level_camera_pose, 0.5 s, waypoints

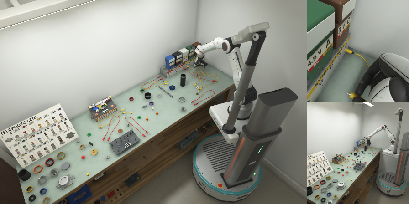R 352 1249 1667, -35 93 10, 79 23 57, 0, tips 24 53 155, 26 79 157, 9 64 89, -15 61 79, -31 60 72. Base. Camera 2110, -5 72 69, 100 7 0
R588812667465593510579523557000t500500500i500500500m500500500r500500500l500500500 B500500500

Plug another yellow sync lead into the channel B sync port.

R585818669465593511578523558000t502510495i502490494l501500500
